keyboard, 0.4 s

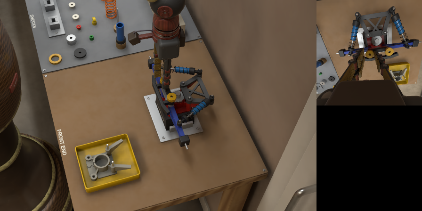R 40 1044 836, 0 100 0, 21 0 -98, 31. Camera 1191, 2 82 58, 100 -2 0

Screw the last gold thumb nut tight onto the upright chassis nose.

> q47
